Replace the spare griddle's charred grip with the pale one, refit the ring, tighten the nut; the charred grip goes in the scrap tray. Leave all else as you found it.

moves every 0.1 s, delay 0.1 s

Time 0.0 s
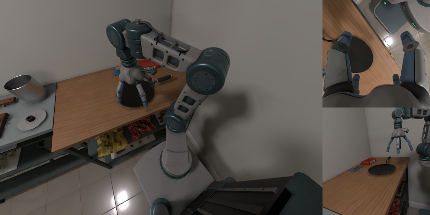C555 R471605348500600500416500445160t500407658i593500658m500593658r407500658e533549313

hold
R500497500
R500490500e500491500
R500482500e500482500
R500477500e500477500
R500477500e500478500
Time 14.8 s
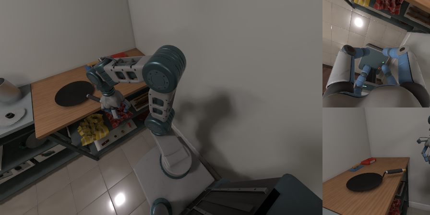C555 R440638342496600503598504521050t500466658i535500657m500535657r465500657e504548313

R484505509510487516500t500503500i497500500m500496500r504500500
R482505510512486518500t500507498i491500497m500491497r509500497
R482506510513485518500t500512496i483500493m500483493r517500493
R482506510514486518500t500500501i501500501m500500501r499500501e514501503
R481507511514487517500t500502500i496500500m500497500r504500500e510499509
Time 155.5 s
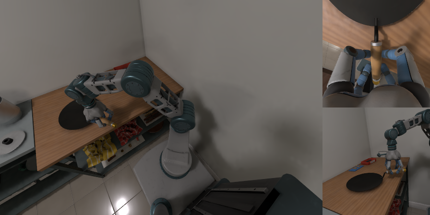C555 R415652334501600500594499535039t500471656i529500656m500529657r471500657e482565325

R514488518499492497500
R526492527499488498500
R535496531500485499500
R536497533500484500500
R536496533500485500500
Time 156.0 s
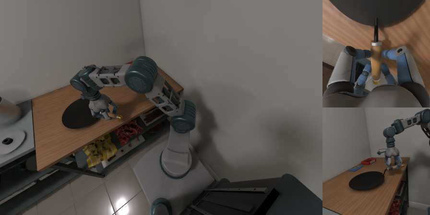C555 R423648344505600499587496550038t500471656i529500656m500529657r471500657e487563328

R535496535500486500500
R535496535500486499500e524498507
R534497536500486499500e520502509
R532498537501486500500
R530498538501486500500
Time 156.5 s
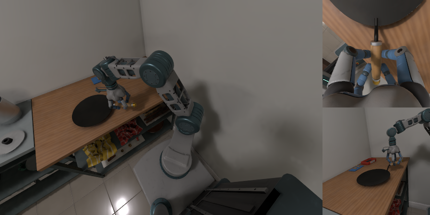C555 R441648362506600499570496571038t500471656i529500656m500529657r471500656e500561333

R528498540500486500500
R525498542500486500500
R522498544501486500500
R518497545501486500500
R515498545501486500500
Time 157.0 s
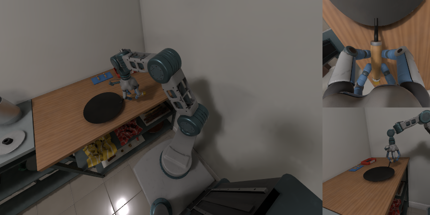C555 R454648383505600501549496587038t500471656i529500656m500529657r471500656e505562340

R513498546500486500500
R512498547501486500500
R511498547501487500500
R510498546501487500500
R509501538500490501500
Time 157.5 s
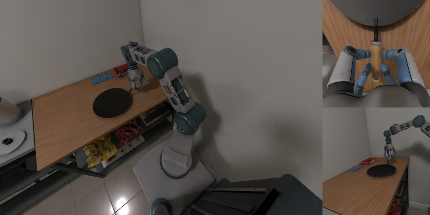C555 R461648408505600502525497597038t500471656i529500656m500529657r471500657e503568352

R507505526499493503500
R505508513499497504500e509513512
R504508505499499503500e508510508
R503505501499500503500e507504505
R501501500
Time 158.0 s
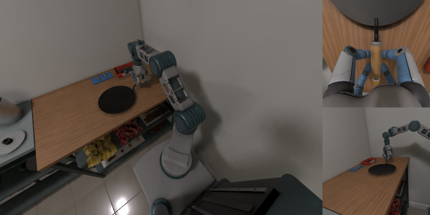C555 R464652420501600500514500599038t500471656i529500656m500529657r471500657e504575361

hold
hold
R500498500500500500500
hold
hold
Rt500514494m499473487
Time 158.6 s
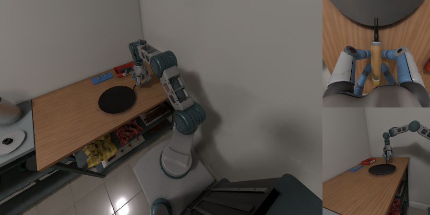C555 R465652420500600500514500599038t500471656i529500656m500529657r471500656e505575361

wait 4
R500498500
R500500500t500507497i487500494m500486494r514500494
Rt500501500i501500500m500501500r501500500
Rt500498500i502500500m500502500r498500500
Rt500496500i504500500m500504500r496500500
Rt500489500i510500500m500511500r489500500
Rt500487501i512500500m500512500r487500500
Rt500491501i509500500r490500500
Rt500497501i504500500m500504500r496500500
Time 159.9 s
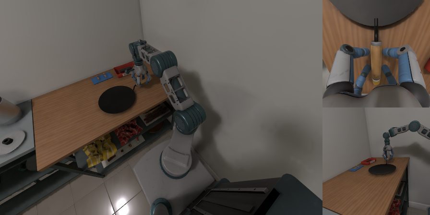C555 R464652420499600500514500599059t500461656i539500657m500539657r461500657e505575361

Ri500500501
Rm500499500
R500496499
R500490499
R500478498
R501463497
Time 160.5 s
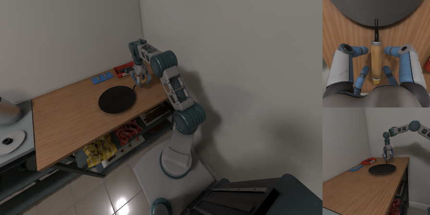C555 R464650420499600500514500599066t500457657i542500658m500543657r457500657e505574361

R505455486
R512458470
R518466459
R519474455
R516482461
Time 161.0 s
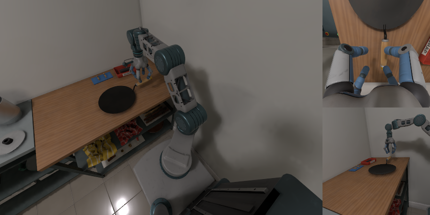C555 R469631410499600501514499599066t500458657i542500658m500543657r457500657e511563351

R511488472
R506494485
Re504502498
R500500499
hold
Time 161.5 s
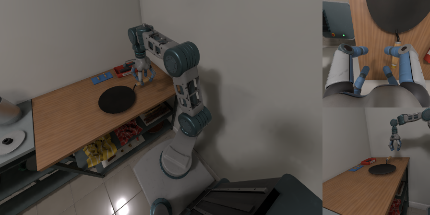C555 R474625397499600500514500599066t500458657i542500658m500543657r457500657e519557340

hold
hold
hold
hold
hold
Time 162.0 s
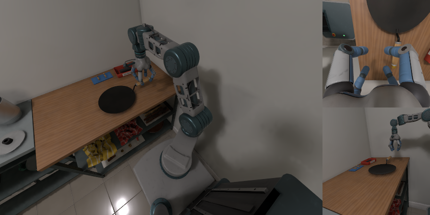C555 R474625397499600500514500599066t500458657i542500658m500543657r457500657e519558341

hold
hold
hold
hold
hold
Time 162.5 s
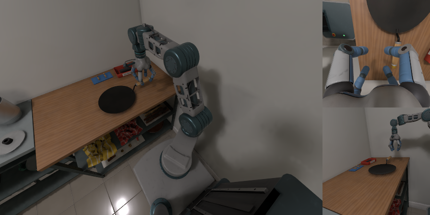C555 R474625397499600500514500599066t500458657i542500658m500543657r457500657e519558341

done
